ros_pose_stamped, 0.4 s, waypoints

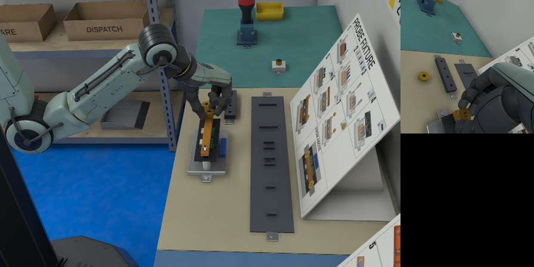R 456 285 89, 0 0 -100, 54 84 0, 17, tips 20 38 148, 31 74 150, 8 74 150, -13 48 76. Camera 841 -585 771, -34 71 -62, 92 37 -8
pose: {position: {x: 0.4564, y: 0.2851, z: 0.0886}, orientation: {x: 0.281, y: 0.960, z: 0.001, w: 0.001}}
gripper: {position: 0.0167}
thumb: {thumb_x: 0.0199, thumb_y: 0.0379, thumb_z: 0.1481}
index: {index_x: 0.0312, index_y: 0.0737, index_z: 0.1496}
middle: {middle_x: 0.0079, middle_y: 0.0737, middle_z: 0.1498}
ring: {ring_x: -0.0132, ring_y: 0.0483, ring_z: 0.0759}

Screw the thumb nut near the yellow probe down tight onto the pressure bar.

pose: {position: {x: 0.4560, y: 0.2856, z: 0.0886}, orientation: {x: 0.424, y: 0.906, z: 0.000, w: 0.000}}
gripper: {position: 0.0001}
thumb: {thumb_x: 0.0225, thumb_y: 0.0623, thumb_z: 0.1395}
index: {index_x: 0.0290, index_y: 0.0615, index_z: 0.1456}
middle: {middle_x: 0.0074, middle_y: 0.0604, middle_z: 0.1442}
ring: {ring_x: -0.0132, ring_y: 0.0490, ring_z: 0.0709}
